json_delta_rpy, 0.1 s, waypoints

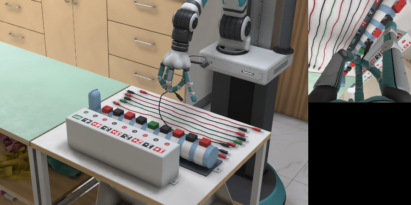R 616 54 199, 27 -1 -96, 90 -36 25, 0, tips 0 -7 135, 94 -31 144, 5 5 136, -6 5 136, -89 -29 145. Base. Camera 1972 957 1006, -72 -52 -46, -59 81 1

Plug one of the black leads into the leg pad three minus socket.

{"arm": {"position": {"x": 21.9, "y": 57.6, "z": -1.6}, "rotation": {"roll": -10.5, "pitch": 0.1, "yaw": 33.8}, "thumb": {"thumb_x": 0.0, "thumb_y": 8.7, "thumb_z": -6.7}, "index": {"index_x": 4.8, "index_y": -1.6, "index_z": -3.7}, "middle": {"middle_x": -6.2, "middle_y": -5.8, "middle_z": -6.1}, "ring": {"ring_x": 7.0, "ring_y": -6.0, "ring_z": -5.9}, "little": {"little_x": -0.1, "little_y": 0.0, "little_z": 0.9}}, "base": {"forward": -0.3, "left": 0.2, "turn_left": 0.0}}
